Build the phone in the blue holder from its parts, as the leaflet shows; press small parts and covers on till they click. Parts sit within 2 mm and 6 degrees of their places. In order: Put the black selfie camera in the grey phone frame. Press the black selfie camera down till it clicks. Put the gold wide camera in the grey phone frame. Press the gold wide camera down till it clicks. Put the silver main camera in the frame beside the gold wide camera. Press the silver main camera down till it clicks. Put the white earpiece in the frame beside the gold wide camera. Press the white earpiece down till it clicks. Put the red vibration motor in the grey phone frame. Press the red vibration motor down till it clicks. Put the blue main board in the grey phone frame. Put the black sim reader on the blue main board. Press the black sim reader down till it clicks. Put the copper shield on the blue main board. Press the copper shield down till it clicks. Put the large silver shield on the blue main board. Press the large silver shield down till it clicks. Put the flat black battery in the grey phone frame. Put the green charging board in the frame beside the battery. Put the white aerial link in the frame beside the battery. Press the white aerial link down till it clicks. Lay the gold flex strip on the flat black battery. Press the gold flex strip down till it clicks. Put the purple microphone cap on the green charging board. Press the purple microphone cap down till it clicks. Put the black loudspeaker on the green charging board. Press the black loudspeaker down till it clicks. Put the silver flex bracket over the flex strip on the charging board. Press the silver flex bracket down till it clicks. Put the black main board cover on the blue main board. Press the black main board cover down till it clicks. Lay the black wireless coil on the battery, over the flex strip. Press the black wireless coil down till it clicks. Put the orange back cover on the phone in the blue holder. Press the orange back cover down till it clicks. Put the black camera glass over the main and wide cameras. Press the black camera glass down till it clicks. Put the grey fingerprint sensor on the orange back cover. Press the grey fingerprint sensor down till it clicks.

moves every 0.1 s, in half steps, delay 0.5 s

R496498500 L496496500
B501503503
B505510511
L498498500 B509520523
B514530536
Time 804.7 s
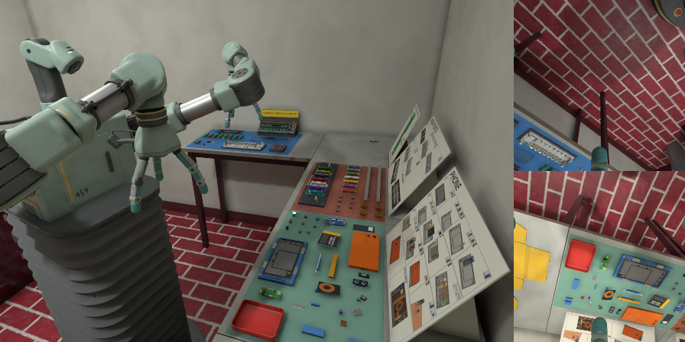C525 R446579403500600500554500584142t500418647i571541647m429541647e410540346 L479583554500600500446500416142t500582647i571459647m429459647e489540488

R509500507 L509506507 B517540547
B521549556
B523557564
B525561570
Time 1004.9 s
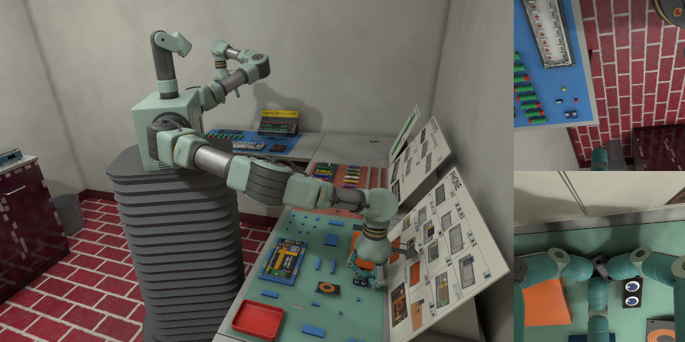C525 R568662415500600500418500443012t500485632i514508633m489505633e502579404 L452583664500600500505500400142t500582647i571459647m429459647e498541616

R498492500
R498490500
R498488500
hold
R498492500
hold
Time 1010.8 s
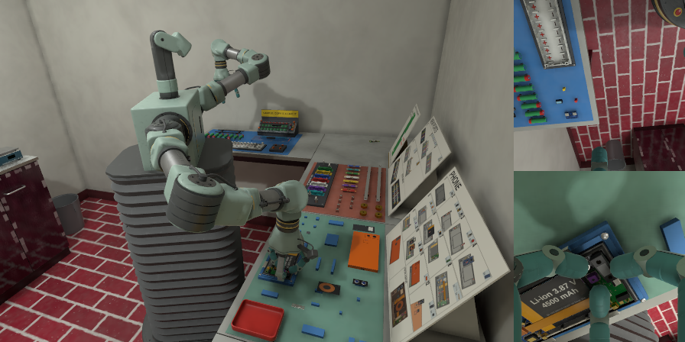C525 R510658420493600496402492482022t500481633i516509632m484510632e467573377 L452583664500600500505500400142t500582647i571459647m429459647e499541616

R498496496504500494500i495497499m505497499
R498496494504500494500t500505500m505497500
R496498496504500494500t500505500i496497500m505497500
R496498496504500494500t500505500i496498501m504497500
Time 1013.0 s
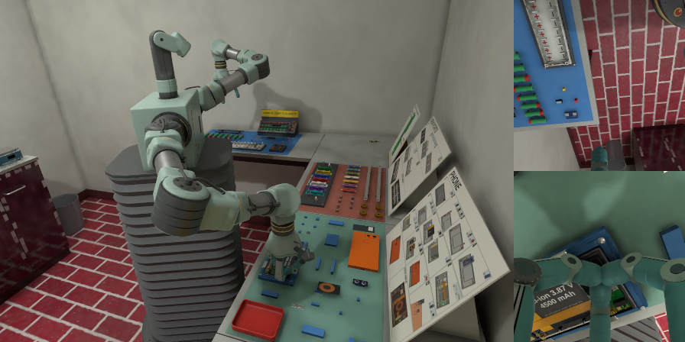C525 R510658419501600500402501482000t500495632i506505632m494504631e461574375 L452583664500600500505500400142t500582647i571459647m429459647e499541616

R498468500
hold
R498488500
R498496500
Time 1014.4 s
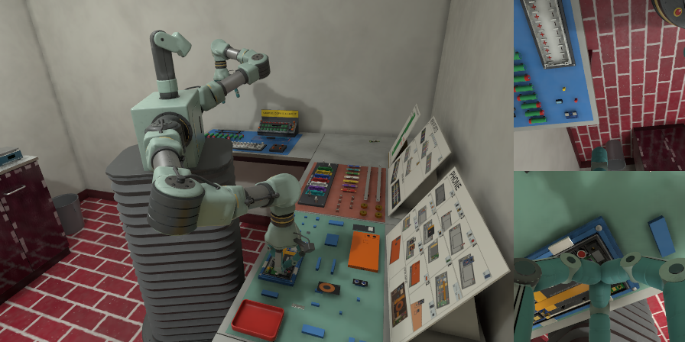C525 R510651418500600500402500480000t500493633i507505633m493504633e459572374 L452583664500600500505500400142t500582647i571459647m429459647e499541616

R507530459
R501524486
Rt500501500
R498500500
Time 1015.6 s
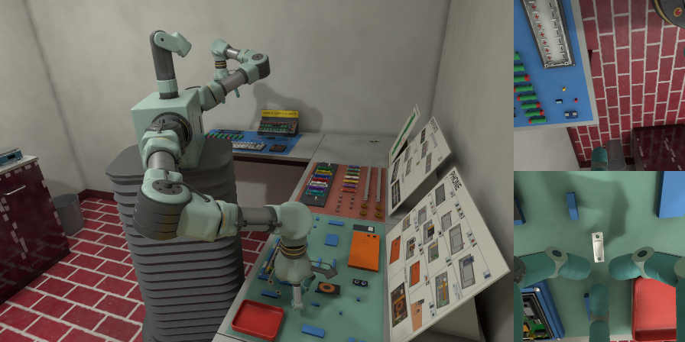C525 R514657396500600500417500444018t500483633i515509632m485509633e453573372 L452583664500600500505500400142t500582647i571459647m429459647e499541616

R496506500500498500500
hold
hold
Rt500499500
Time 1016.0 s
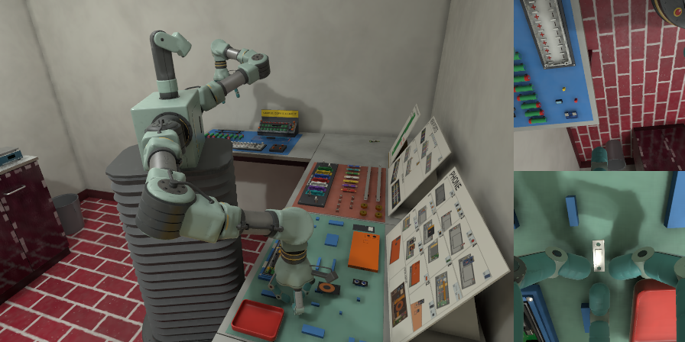C525 R514661396500600500420500440018t500483633i515509632m485509633e455573373 L452583664500600500505500400142t500582647i571459647m429459647e499541616

hold
hold
Rt500504500i496498500m504498500
R498500500
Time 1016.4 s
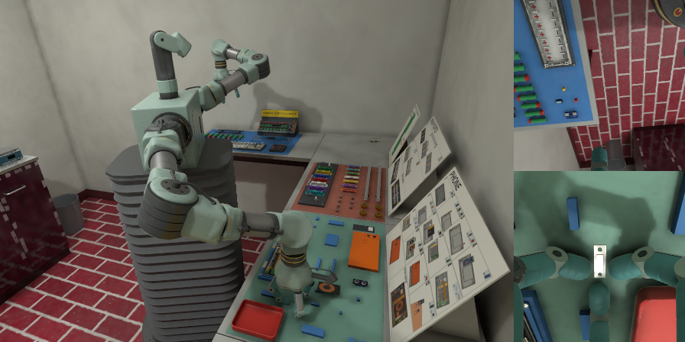C525 R514663396500600500422500438018t500483633i515509632m485509632e455573373 L452583664500600500505500400142t500582647i571459647m429459647e499541616

Rt500504500m504498500
Rt500504500i496498500m504498500
Rt500500499i499499499m501499499
Rt500501499i497497498m502499498
Rt500501498
R498496500t500503499i496497498m502499499
hold
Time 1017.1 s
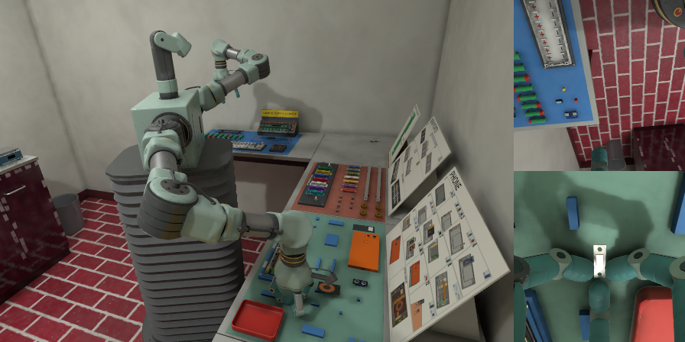C525 R514663396500600500422500438012t500487632i512507632m488507632e455573373 L452583664500600500505500400142t500582647i571459647m429459647e499541616

R498494500
R498494500
R498492500
R498490500t500503498i499496499
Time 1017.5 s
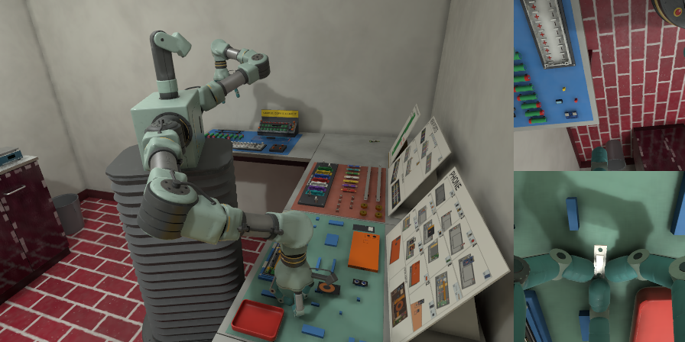C525 R514663396500600500422500438010t500486632i511507632m490506631e455573373 L452583664500600500505500400142t500582647i571459647m429459647e499541616

R498488500
R498488500
hold
hold
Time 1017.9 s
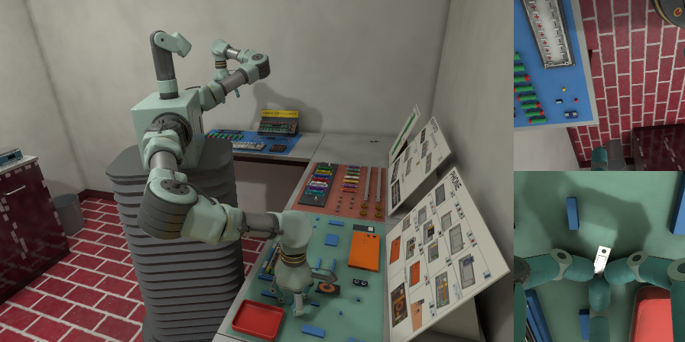C525 R514663396500600500422500438008t500487633i510508632m492505630e455573373 L452583664500600500505500400142t500582647i571459647m429459647e499541616

Ri499495498
hold
hold
R498480502
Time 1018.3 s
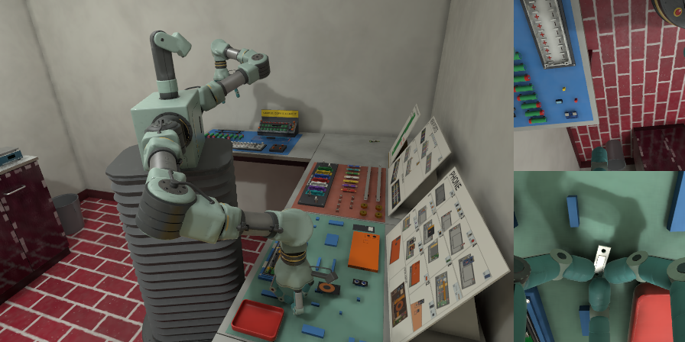C525 R514662396500600500422500438008t500487633i510508633m492505630e454573373 L452583664500600500505500400142t500582647i571459647m429459647e499541616

R495464508500498500500
R484448531502494500500
R472450562504486502500
R460462593504480502500
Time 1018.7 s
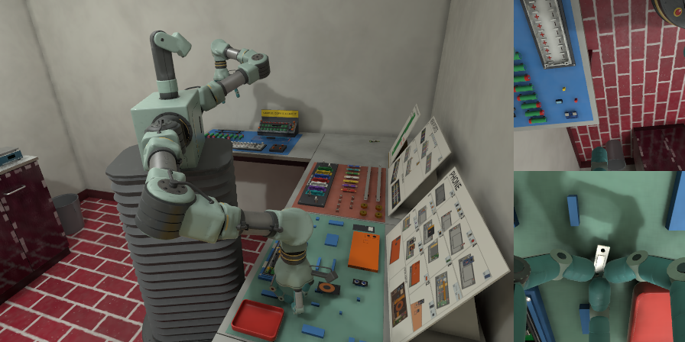C525 R514661396500600500422500438008t500487633i510508633m492505630e454573373 L452583664500600500505500400142t500582647i571459647m429459647e499541616

R450480614506476504500
R448492618506476502500
R451500608506478502500
R465510579
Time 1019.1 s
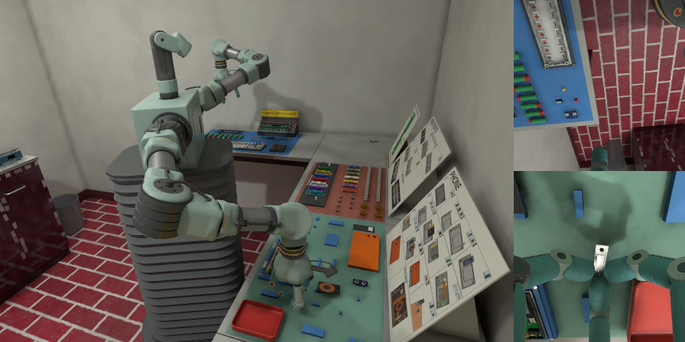C525 R514658397500600501422501438008t500487633i511507633m492505630e453572372 L452583664500600500505500400142t500582647i571459647m429459647e499541616

R477520548
R489518521
hold
hold
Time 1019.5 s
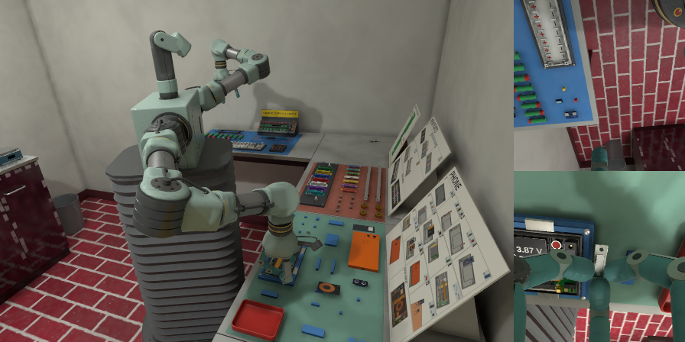C525 R507652415499600504431502428008t500487633i511507633m492505630e453572373 L452583664500600500505500400142t500582647i571459647m429459647e499541616

hold
R498502500500506502500e512494503
R498508500498510504500
R498510500498512506500
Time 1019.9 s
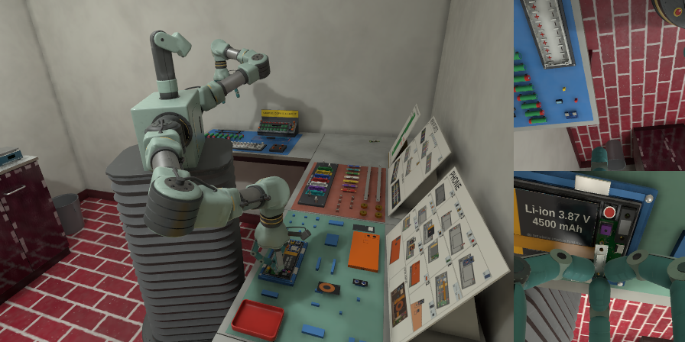C525 R502655425498600505435503424008t500487633i511507633m492505630e458573374 L452583664500600500505500400142t500582647i571459647m429459647e499541616

R498508500498510504500
hold
R498500500498504500500
hold
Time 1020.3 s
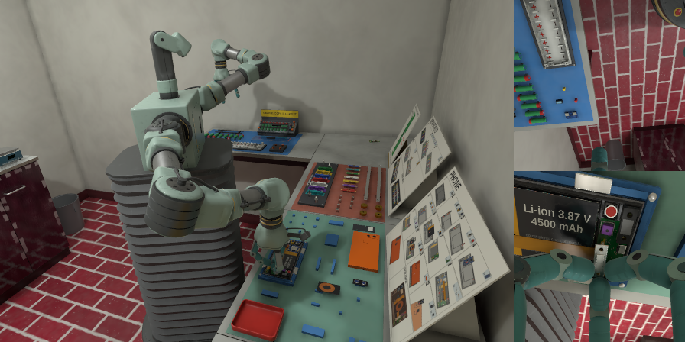C525 R502656426498600505434502425008t500487633i511507633m492505630e458573374 L452583664500600500505500400142t500582647i571459647m429459647e499541616

hold
hold
R498498500498500502500
R498498500498500504500
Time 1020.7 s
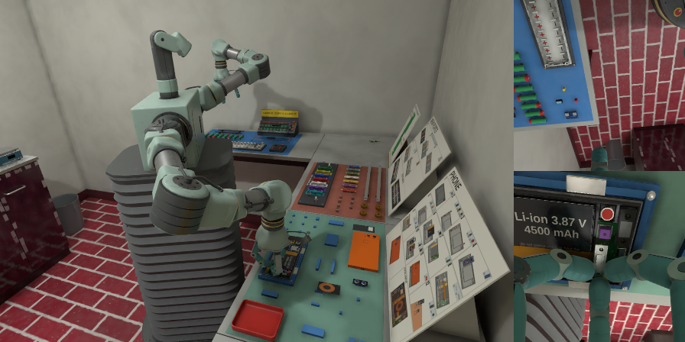C525 R502657426495600504430500428008t500487633i511507633m492505630e460573375 L452583664500600500505500400142t500582647i571459647m429459647e499541616

R498500502
hold
hold
R496500500
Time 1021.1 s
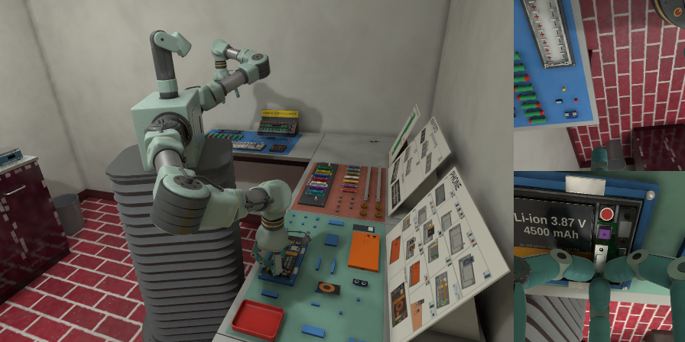C525 R502657426496600504430500429008t500487633i511507633m492505630e461573375 L452583664500600500505500400142t500582647i571459647m429459647e499541616

hold
hold
Rt500502499i498496498
Ri499497498m499500500
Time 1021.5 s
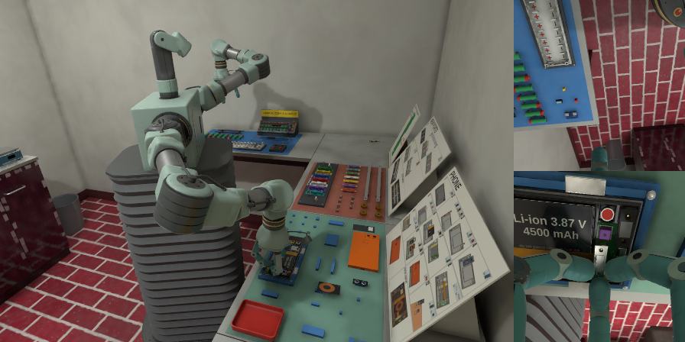C525 R502658426494600503430498429008t500487633i511507633m492505630e462573375 L452583664500600500505500400142t500582647i571459647m429459647e499541616

Rt500501500i500499500m499500500
Rt500499500i501500500
R498500500t500498500i502501500m498501500
Rt500496500i503502500m496503501
Rm495503502
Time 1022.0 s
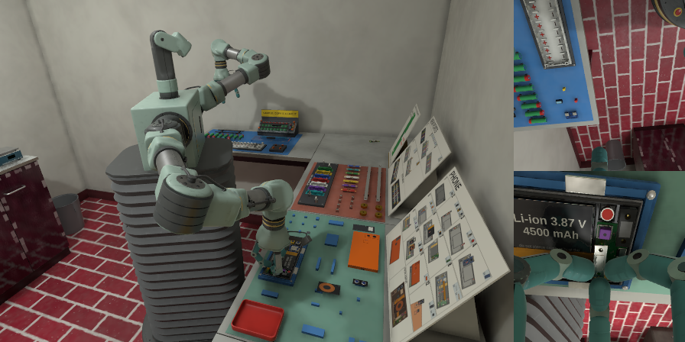C525 R502658426494600503430498429008t500487633i511507633m492505630e462573375 L452583664500600500505500400142t500582647i571459647m429459647e499541616

hold
Rm498501501
hold
hold
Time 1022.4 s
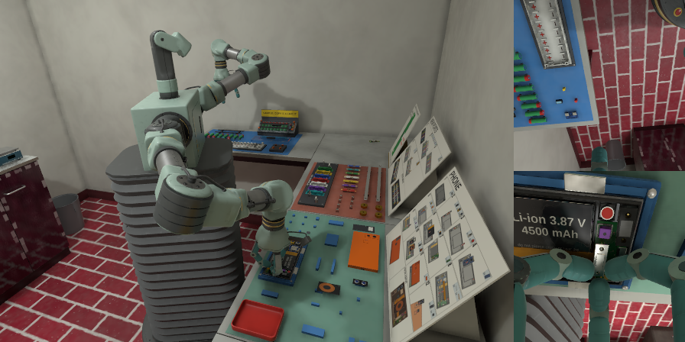C525 R502658426494600503430498429010t500486633i512507633m491505630e462573375 L452583664500600500505500400142t500582647i571459647m429459647e499541616

R498490500
R498482500
R498482500
Rt500505500i496498500m503498501
R500496498498500498500i496497500m504498501
R504498496t500505500i496497500m504498500
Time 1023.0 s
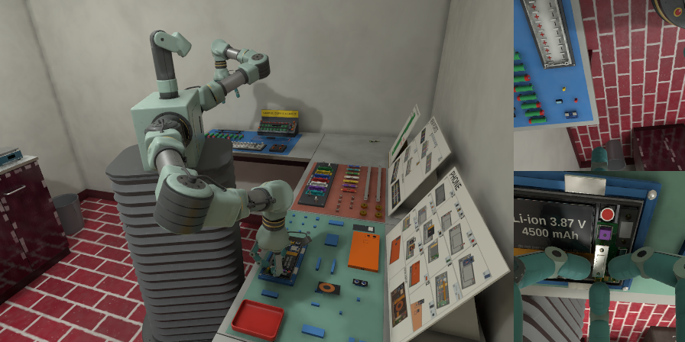C525 R502658426494600503430498429017t500483633i515509633m486508632e462573375 L452583664500600500505500400142t500582647i571459647m429459647e499541616

R506498496498500496500t500505500i495497500m505497500
R508498495498500494500t500504500i495497500m505497500
R508498495t500505500i495497500
R506498496498500494500t500505500i495497500m505497500
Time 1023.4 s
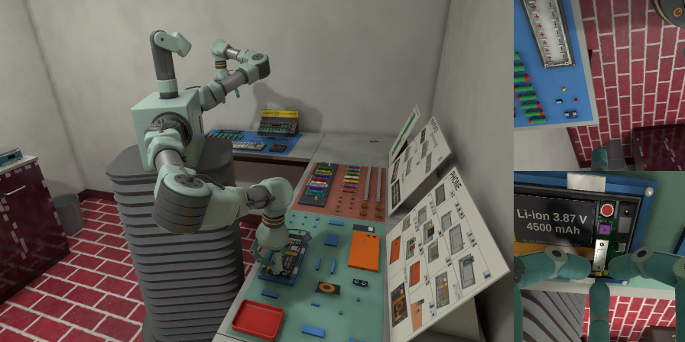C525 R502656426494600503430498429016t500484633i514508633m487508632e461572375 L452583664500600500505500400142t500582647i571459647m429459647e499541616

R506498494500500494500t500501499i497499498m503498498
R506498494499500492500t500503498i495497497m505497497
R504502496t500504497i495497496m505497496
R500506498t500504498
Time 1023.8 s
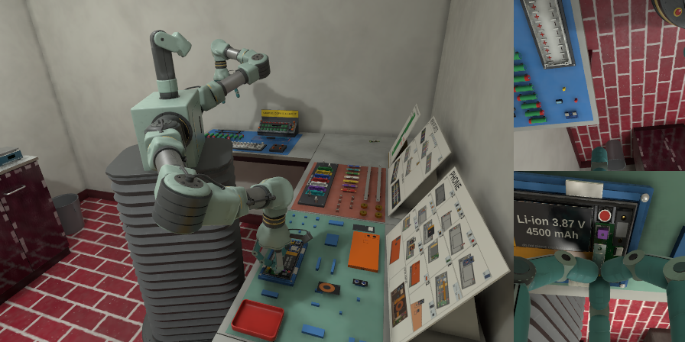C525 R503656425496600502430498429003t500491633i508505633m492505633e461572375 L452583664500600500505500400142t500582647i571459647m429459647e499541616

R498512500
R498514500
R498514500
R498518500t500504498i494497496m506496496
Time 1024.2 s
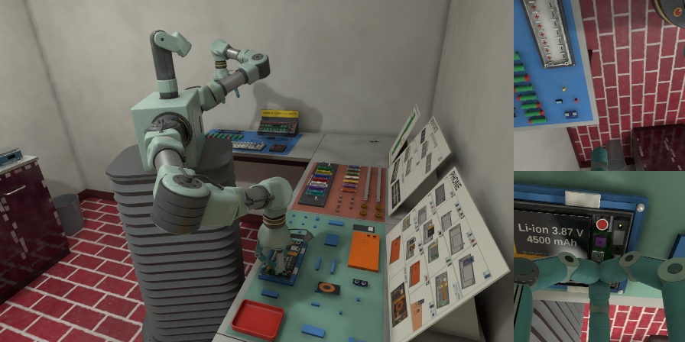C525 R504656424499600501430500429000t500492633i507504634m493504634e460572375 L452583664500600500505500400142t500582647i571459647m429459647e499541616

R498518500t500506497i492495495m508495495
R500518500t500506497i491495494m509494494
hold
R500516498
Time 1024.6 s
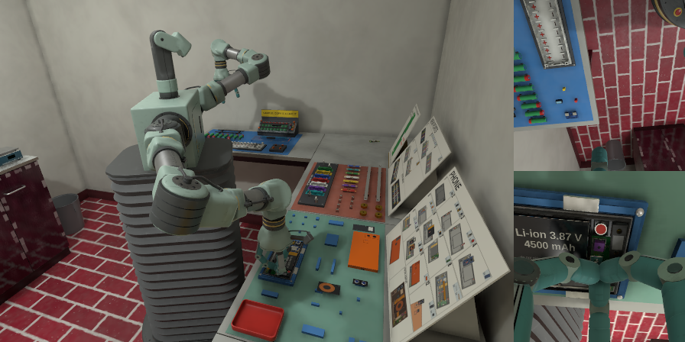C525 R505657424501600501430501429000t500493633i507503633m494504633e460573375 L452583664500600500505500400142t500582647i571459647m429459647e499541616

R498508498
R498500498
R498490498
R498482498
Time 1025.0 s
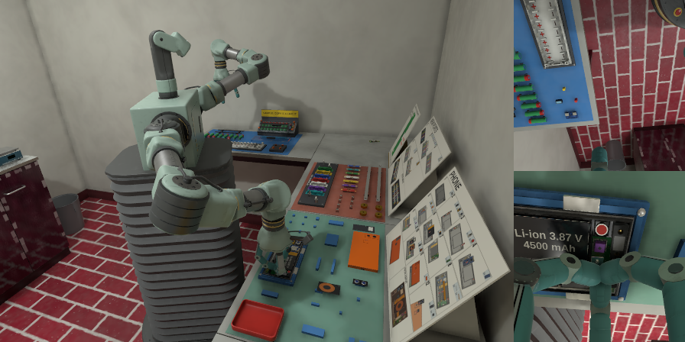C525 R505658424501600501429501429000t500494632i506504632m494505632e461573375 L451583664500600500505500400142t500582647i571459647m429459647e499541616

R498474498
R496468500
R498466500
R498468502
R498478500
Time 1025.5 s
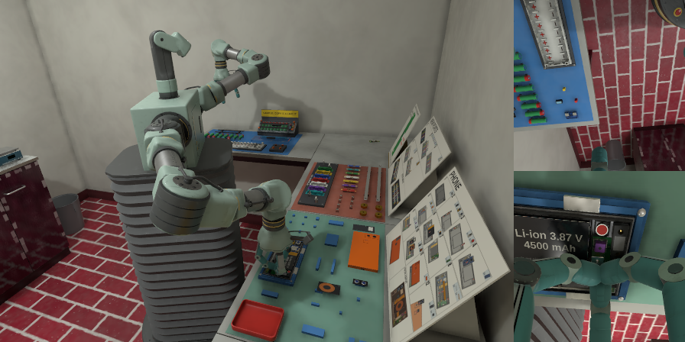C525 R505657424500600501430501429000t500494632i506504633m494504632e461573375 L452583664500600500505500400142t500582647i571459647m429459647e499541616

hold
hold
Rt500502499i495497498m504497498
hold
